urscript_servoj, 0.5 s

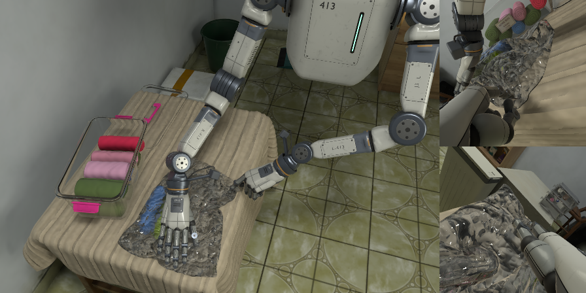R joints 14 16 8 49 -123 35 116, 477 -295 494, 12 1 -99, 95 29 12, 29, tips 55 104 74, 27 143 96, 4 153 102, -18 145 97, -40 123 85. L joints 33 10 -98 76 -5 -26 52, 293 -144 522, 9 -16 -98, -47 87 -18, 0, tips 32 -78 94, 29 -110 121, 5 -40 64, -10 -38 58, -22 -38 55. Torso joints 443. Camera 979 1 1458, -65 -23 -72, -31 95 -2
servoj([0.2458, 0.2863, 0.1405, 0.8500, -2.1499, 0.6076, 2.0289]) # right
rq_move(177) # right
set_thumb([0.055, 0.104, 0.074]) # right
set_index([0.027, 0.143, 0.096]) # right
set_middle([0.004, 0.153, 0.102]) # right
set_ring([-0.018, 0.145, 0.097]) # right
set_little([-0.040, 0.123, 0.085]) # right
servoj([0.5743, 0.1724, -1.7133, 1.3330, -0.0844, -0.4542, 0.9002]) # left
rq_move(255) # left
set_thumb([0.032, -0.078, 0.094]) # left
set_index([0.029, -0.110, 0.121]) # left
set_middle([0.005, -0.040, 0.064]) # left
set_ring([-0.010, -0.038, 0.058]) # left
set_little([-0.022, -0.038, 0.055]) # left
set_torso([0.443])

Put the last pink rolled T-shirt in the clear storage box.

servoj([0.2564, 0.2864, 0.1351, 0.8343, -2.1717, 0.6102, 2.0505]) # right
rq_move(183) # right
set_thumb([0.056, 0.104, 0.074]) # right
set_index([0.027, 0.143, 0.097]) # right
set_middle([0.002, 0.149, 0.107]) # right
set_ring([-0.018, 0.145, 0.098]) # right
servoj([0.5662, 0.1666, -1.7094, 1.3104, -0.0918, -0.4390, 0.9008]) # left
set_thumb([0.033, -0.078, 0.095]) # left
set_ring([-0.010, -0.037, 0.059]) # left
set_little([-0.022, -0.037, 0.055]) # left
